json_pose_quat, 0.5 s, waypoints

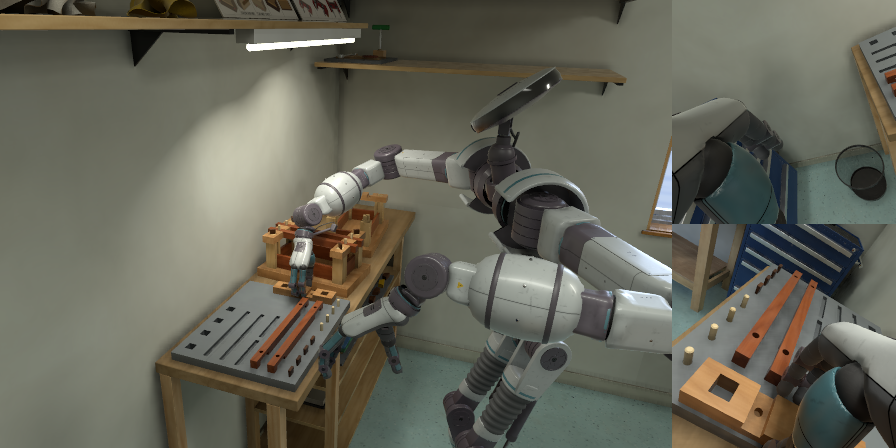R 623 -206 61, -8 3 -100, 35 94 0, 50, tips 21 23 153, 30 93 155, 6 94 154. L 479 496 266, 0 0 -100, -100 0 0, 119, tips 22 14 152, 30 -130 154, 6 -130 154. Base. Camera 563 1358 920, -2 -93 -37, -100 2 2
{"right": {"position": [0.623, -0.206, 0.061], "rotation": [0.040, -0.176, -0.983, -0.008], "gripper": 0.050, "thumb": [0.021, 0.023, 0.153], "index": [0.030, 0.093, 0.155], "middle": [0.006, 0.094, 0.154]}, "left": {"position": [0.479, 0.496, 0.266], "rotation": [0.000, 0.707, -0.707, 0.000], "gripper": 0.119, "thumb": [0.022, 0.014, 0.152], "index": [0.030, -0.130, 0.154], "middle": [0.006, -0.130, 0.154]}, "base": [0.000, 0.000, 0.000]}

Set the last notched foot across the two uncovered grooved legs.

{"right": {"position": [0.623, -0.207, 0.051], "rotation": [0.039, -0.176, -0.983, -0.008], "gripper": 0.029, "thumb": [0.023, 0.041, 0.150], "index": [0.030, 0.081, 0.153], "middle": [0.006, 0.087, 0.153]}}
